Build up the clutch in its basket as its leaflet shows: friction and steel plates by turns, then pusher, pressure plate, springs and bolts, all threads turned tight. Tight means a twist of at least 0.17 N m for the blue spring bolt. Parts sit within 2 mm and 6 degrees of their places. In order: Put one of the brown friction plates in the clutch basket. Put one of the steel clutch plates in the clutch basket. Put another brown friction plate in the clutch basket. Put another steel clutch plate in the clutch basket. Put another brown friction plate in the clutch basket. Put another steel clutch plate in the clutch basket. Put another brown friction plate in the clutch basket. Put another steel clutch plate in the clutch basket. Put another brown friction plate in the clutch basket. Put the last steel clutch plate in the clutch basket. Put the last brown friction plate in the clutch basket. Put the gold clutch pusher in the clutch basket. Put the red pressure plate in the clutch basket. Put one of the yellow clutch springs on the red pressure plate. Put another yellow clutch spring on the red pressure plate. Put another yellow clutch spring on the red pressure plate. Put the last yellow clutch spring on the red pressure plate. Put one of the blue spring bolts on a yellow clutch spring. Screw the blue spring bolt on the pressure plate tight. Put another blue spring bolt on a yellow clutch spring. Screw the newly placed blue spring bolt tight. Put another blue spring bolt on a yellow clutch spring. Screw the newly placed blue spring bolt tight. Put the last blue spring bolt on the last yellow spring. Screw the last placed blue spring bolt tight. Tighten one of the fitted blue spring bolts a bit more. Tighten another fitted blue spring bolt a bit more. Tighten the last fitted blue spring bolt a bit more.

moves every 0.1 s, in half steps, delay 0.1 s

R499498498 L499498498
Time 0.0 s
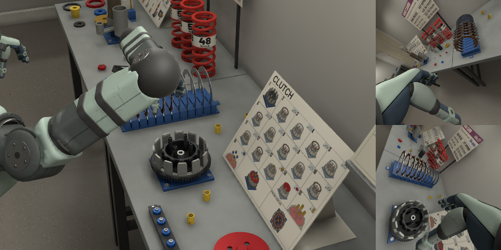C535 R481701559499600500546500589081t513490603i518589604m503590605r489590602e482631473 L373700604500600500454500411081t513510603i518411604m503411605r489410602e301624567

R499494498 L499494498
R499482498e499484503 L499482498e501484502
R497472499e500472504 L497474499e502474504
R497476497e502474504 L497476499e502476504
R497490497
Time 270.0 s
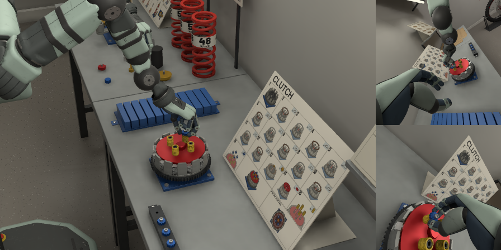C535 R493738578499600500598501478015t513527604i520555605m504553605r491536547e449630553 L459704631504596474424520562029t513482605i520440605m505440606r492466555e388623688

R500496496499608498500
R500496496499608498500
R500496496499608498500
R499496494499602498500t501511497m500495498e499562557
R498494496500566500500t500504499i500498499m500498499
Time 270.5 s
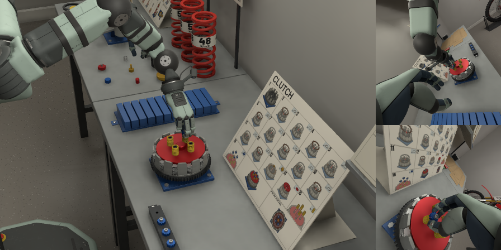C535 R493738579500600500531500405015t513526604i520554605m504553605r491536547e450642572 L459704631504596474424520562029t513482605i520440605m505440606r492466555e388623688

R498494496t501500500i500501500m500501500
R498494494i500501500
R498492494499500498500t501500500i500501500m500501500
Rt501500499i500502500
R499496498500496500500t500499499i500503500m500503500
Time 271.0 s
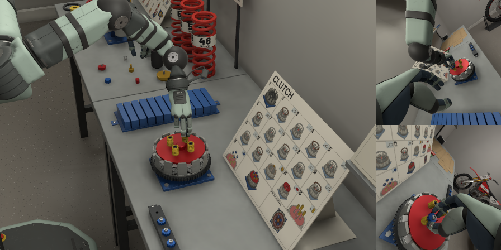C535 R493737578500600500512500401019t512523604i520555605m504554605r491536547e449646576 L458704631504596474424520562029t513482605i520440605m505440606r492466555e387623688

R499494498501464502500t501498499i500503500m500504500
R498492496501426502500m500503500
R497492497500410500500t500498500m500503500r500499503
R497496497500408500500t500498501i500501500r501498505
R497500499500408500500m501501500r501498506
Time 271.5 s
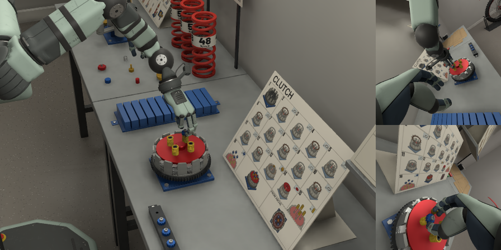C535 R493735578500600500563500422025t513521603i520558605m504558605r491535548e447637571 L458704631504596474425520562029t513482605i520440605m505440606r492466555e388623688

R499502498500408500500r500499505
R499506498501408502500m501501500r500500504
R499508498501408502500
R498508496502410499500
R498508496502414499500
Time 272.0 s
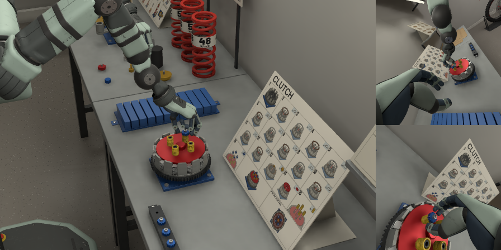C535 R493737578500600500600500508027t513519604i520559605m506560605r492534555e448627550 L459704631504596474424520562029t513482605i520440605m505440606r492466555e388623688

R499504498500442500500
R499500498500478500500
hold
hold
hold
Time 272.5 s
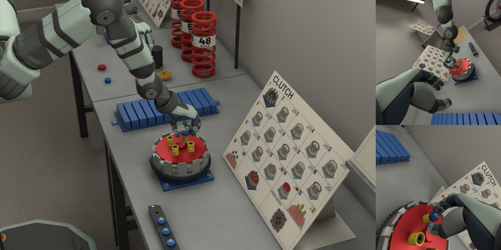C535 R493738578500600500594500533027t513519604i520559605m506560605r492534555e449627542 L459704631504596474424520562029t513482605i520440605m505440606r492466555e388623688

hold
R499500498
R501500497
R500500500
hold
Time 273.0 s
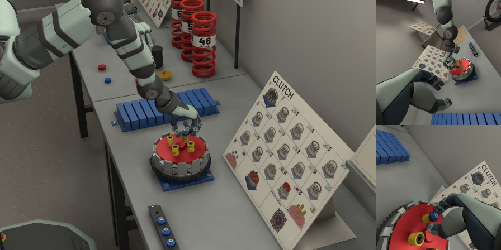C535 R494738577500600500594500533027t513519604i520559605m506560605r492534555e449628542 L459704631504596474424520562029t513482605i520440605m505440606r492466555e388623688

hold
R498496501502500495500
R496494502504502489500
R496494500503502492500
Rt500501500m500499500
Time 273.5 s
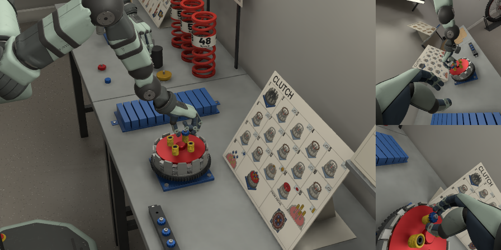C535 R493737578504600502595495532027t513519604i520559605m506560605r492534555e449628542 L459704631504596474424520562029t513482605i520440605m505440606r492466555e388623688

Rt500505500i500496500m500496500
R498500501i500493500m500492500
Ri500496500m500496500
Rt500503500i500496500m500496500
Rt500499500i499500500m499500500
Rt500509498i499496499m499495499r500500499
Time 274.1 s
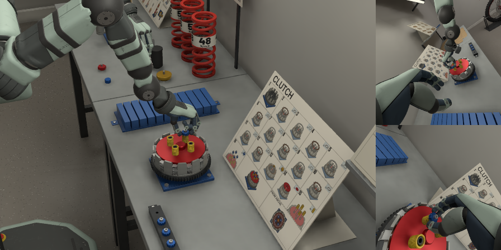C535 R493737578505600502595495532018t513524604i520554605m505554605r492534555e449628542 L459704631504596474424520562029t513482605i520440605m505440606r492466555e388623688

Rt502519493i498491497m499491496r500500497
Rt503525490i498487496m500488495
hold
R499498498500502500500t502523491i498486496m500487495r500500498
R497498499500508500500r500500498
R498498501500516500500i498487495r500500498
